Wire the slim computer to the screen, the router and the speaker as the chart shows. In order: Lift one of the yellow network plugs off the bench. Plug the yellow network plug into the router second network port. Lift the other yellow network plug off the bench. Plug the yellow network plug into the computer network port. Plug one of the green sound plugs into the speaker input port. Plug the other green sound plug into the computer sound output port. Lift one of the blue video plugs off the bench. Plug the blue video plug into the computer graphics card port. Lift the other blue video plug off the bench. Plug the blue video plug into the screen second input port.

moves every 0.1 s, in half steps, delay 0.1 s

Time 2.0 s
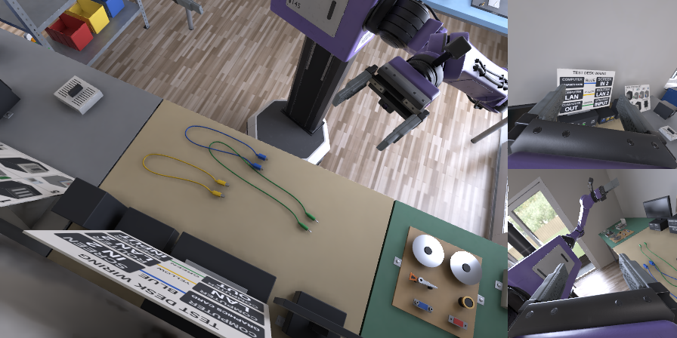C566 R480626430586507450451534420094e457632538 L549594314422507438438498578094e662632366

hold
B502500504
B509500516
B518501532
R499502494 L499502494 B528501549
L500506490 B535502561
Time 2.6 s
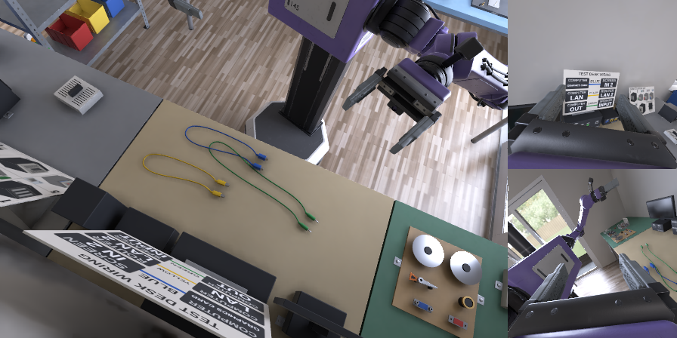C566 R480625423589507455455534417094e452632531 L555593310425506434433499575094e664632368

B541502570
R501500496 L504502497 B544503577
B544503578
B543503576
B539503568
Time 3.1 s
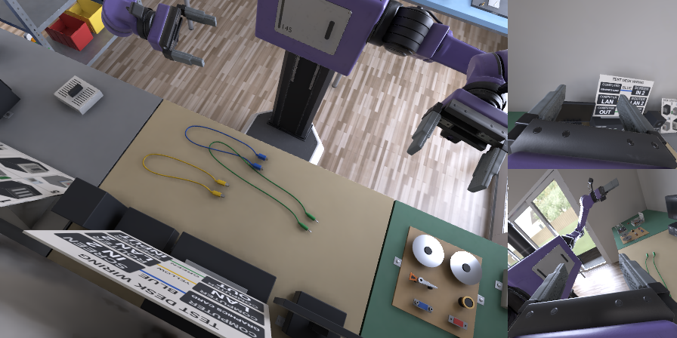C566 R483626379598507481479535408094e426632473 L586594291446507416416498554094e676633378

B534502558
L500498502 B526501545
B517501528
R499498506 L497496505 B508501514
R497498509
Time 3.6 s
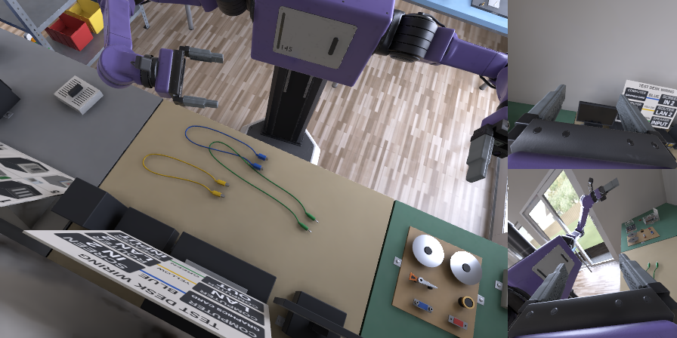C566 R490626358600507495492535407094e420632444 L604595285458507409409498542094e680633384

hold
hold
hold
hold
hold
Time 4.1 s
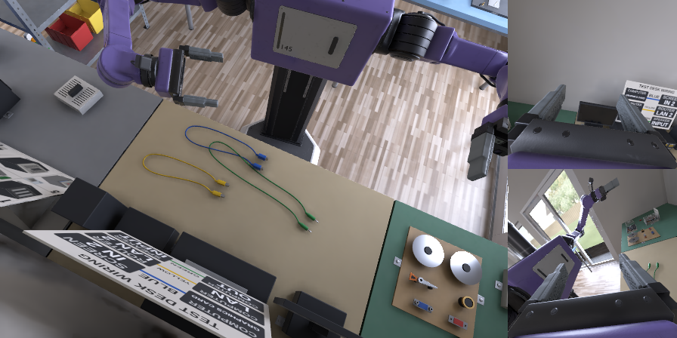C566 R490626358600507494492534406094e420632444 L603594285458507409409498542094e681632384

R500500500
hold
hold
hold
R504514497505500503460 L473522511505510495461 B500500500
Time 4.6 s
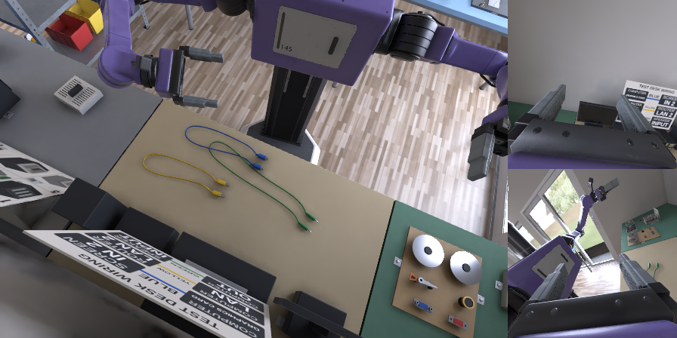C566 R490626358600507495492534406094e420632443 L603594285458507409409498542094e681632384

R505530495509500506460 L443548522510520488500
R509552492516502509460 L401582540517536479500
R510568488521502513476 L373606551519546472500
R512578486525502516500 L356622558523554468500
R513582483527502515500 L349628563525556467500
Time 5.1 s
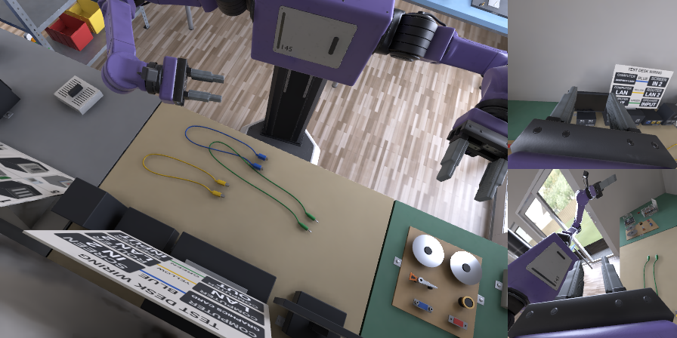C566 R491633357599512495490541409034e420633442 L590605291445518418417503556055e680631383

R513582483527504515500 L347632564523556468500
R515584483527506515500 L349634563523556468500
R513584481527508515500 L350636561521556470500
R513584481527508515500 L352636559521556470500
R513584479527510514500 L353638555519554472500
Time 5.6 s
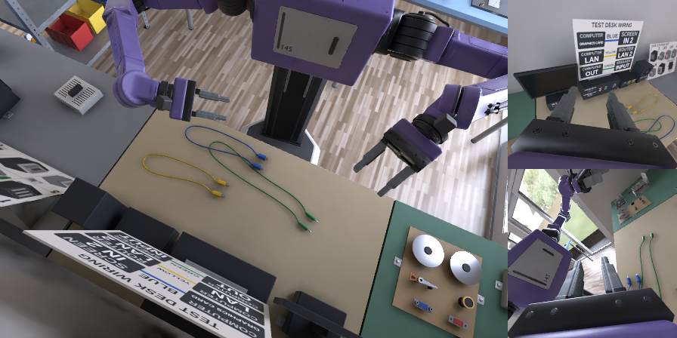C566 R494650354597524495482556419034e420636438 L559632303426544449446508584055e674620369

R513582479527512514500 L353638553517554473500
R513582479529514513500 L354638548514552475500e388460382
R512582478529516513500 L354638546512552478500e373480382
R512582478529520513500 L355638544511550480500
R512582476528522511500 L357638542509550482500
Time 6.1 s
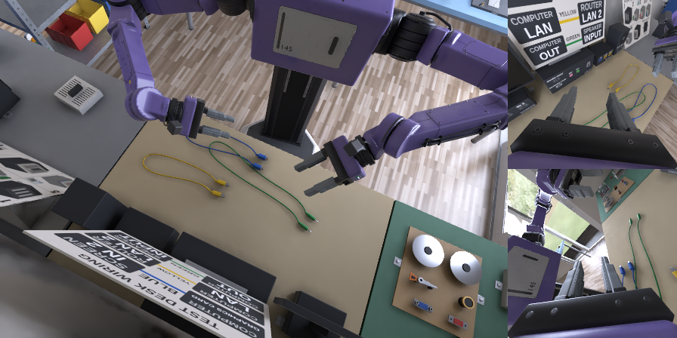C566 R496663350594532492472567431034e420638435 L535655311423559477475506597055e659612352

R512580474526526512500 L356638538507548484500
R512580474526528512500 L358638533506548487500
R511578472526530512500e505520491 L357640531504546489500
R509576472524532512500 L359638527505546493500
R509572470524532512500 L364632524503542495500
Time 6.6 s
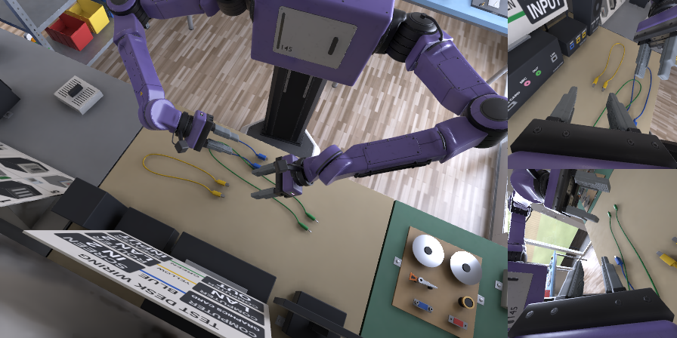C566 R498678345590541483457575450034e421641432 L509681317426567503506502600055e632620334

R507566472520532511500 L374624520504540497500
R506556477518528509500 L394606519502532500500
R505546483514524508500 L415584515502526502500
R504528489 L445556510500516502500
R503516493505510503500
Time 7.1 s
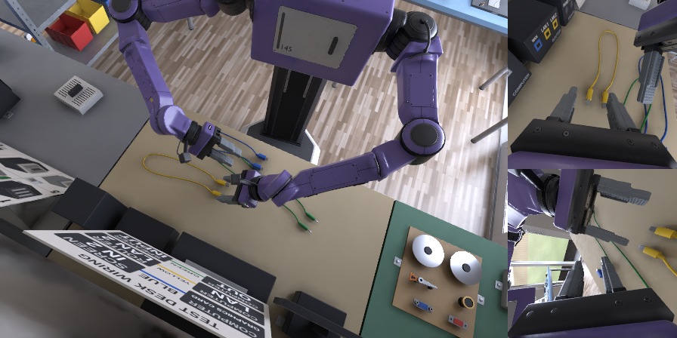C566 R499690340583549473445577468034e422644431 L488701321430568522529499596055e605639331

hold
hold
hold
hold
L500514498500502500476
L502528498
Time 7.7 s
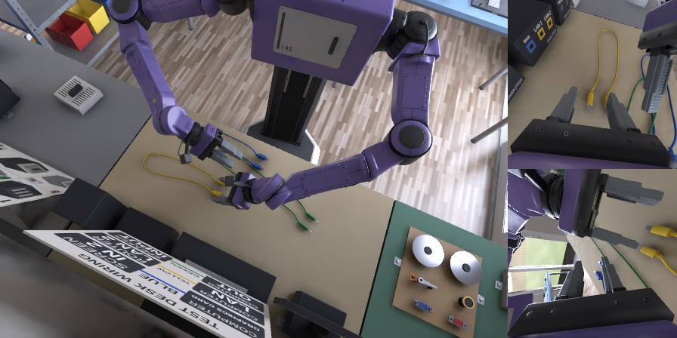C566 R499691340582550471443577471034e422644430 L485704321430568523531500595055e600643332

L502542498
L502548498
L500544500
L500536500
hold
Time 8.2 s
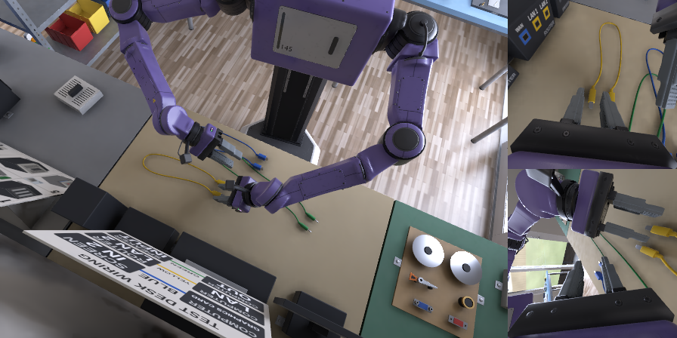C566 R499691340582550471443577471034e422644430 L485711320431568524532500595031e599648334

L500512500500500498500
hold
hold
hold
L502500500500500500469
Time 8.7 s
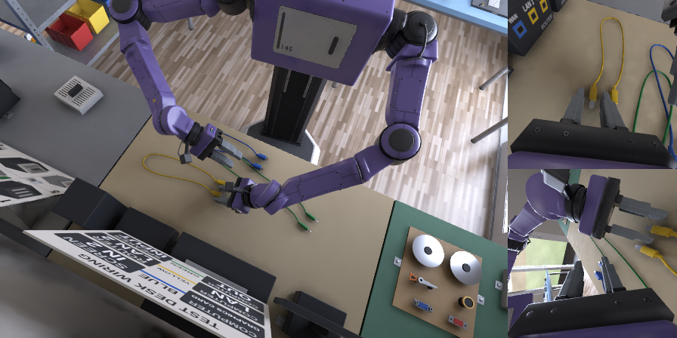C566 R499691340582550471443577471034e422644430 L485713320431568524532500595031e598648334

hold
hold
L500498500
L500494500
L500470500
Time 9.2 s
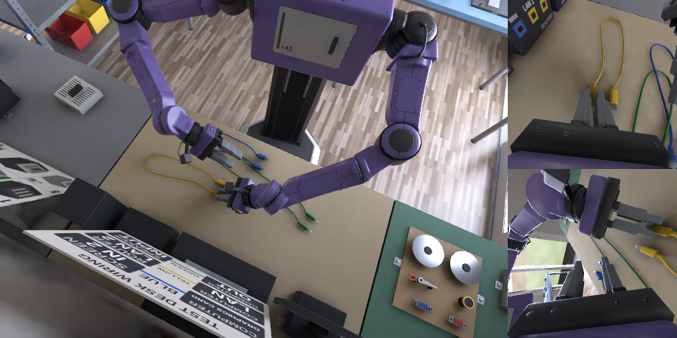C566 R499691340582550471443577471034e422644430 L486713320431568524532500595012e598648334

L505444503496502503500
R502498502 L520424511486514513500
R502498502500500502500 L543420523474530527500
R502496502 L567432535461548542500
L587444543452562551500
